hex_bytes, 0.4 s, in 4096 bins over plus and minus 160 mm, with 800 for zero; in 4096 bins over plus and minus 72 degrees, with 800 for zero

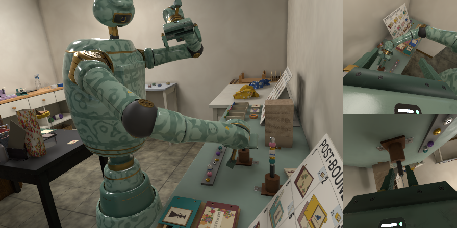R 229 370 801, 32 53 78, -92 -2 39, 31. L 46 -18 882, 11 56 -82, -99 15 -3, 110. Base. Camera 1232, -3 27 96, 99 11 0

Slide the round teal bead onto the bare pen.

7AE7FC577800800800B8F800800800800800800000800800800
